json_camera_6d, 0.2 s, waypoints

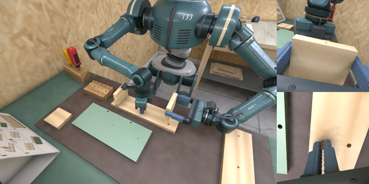R 19 91 664, 2 72 70, 15 -69 71, 6. L 146 53 572, -88 -31 37, 48 -61 63, 100. Base. Camera 1429, -2 -72 -70
{"right": {"position": [0.019, 0.091, 0.664], "rotation": [-0.989, -0.087, 0.120, 0.146, -0.691, 0.708], "gripper": 0.006}, "left": {"position": [0.146, 0.053, 0.572], "rotation": [-0.029, -0.727, -0.686, 0.478, -0.613, 0.629], "gripper": 0.100}, "base": [0.000, 0.000, 0.000]}

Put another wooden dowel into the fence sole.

{"right": {"position": [0.019, 0.102, 0.675], "rotation": [-0.988, -0.096, 0.120, 0.153, -0.695, 0.703], "gripper": 0.000}, "left": {"position": [0.145, 0.054, 0.572], "rotation": [-0.029, -0.726, -0.688, 0.478, -0.614, 0.628], "gripper": 0.086}, "base": [0.000, 0.000, 0.000]}
